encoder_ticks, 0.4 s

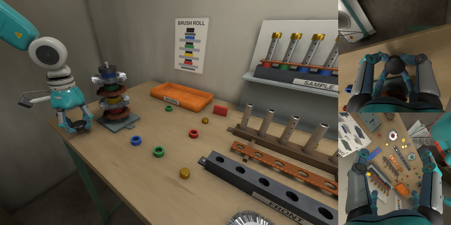R joints 131 73 -84 92 132 -114 -36, 354 -270 558, 0 0 -100, 0 100 0, 126, tips 0 -73 123, 72 0 123, 0 72 123, -72 0 123. L joints 80 83 -122 105 -90 40 144, 355 470 29, 0 -1 -100, -34 94 0, 38, tips 0 25 123, 24 0 123, 0 -26 123, -27 0 123. Torso joints 538. Base. Head 28 31. Camera 155 42 305, 75 40 -52, 47 -88 0
3542,2876,1094,3090,3549,749,1639,126,0,-73,123,72,0,123,0,72,123,-72,0,123,2956,2995,657,3248,1026,2505,3688,38,0,25,123,24,0,123,0,-26,123,-27,0,123,538,0,0,2048,2365,2406

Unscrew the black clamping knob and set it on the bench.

3542,2876,1094,3090,3549,749,1639,126,0,-73,123,72,0,123,0,72,123,-72,0,123,2964,3003,659,3255,1030,2515,3685,61,0,38,123,37,0,122,0,-38,123,-39,0,123,538,0,0,2048,2363,2406
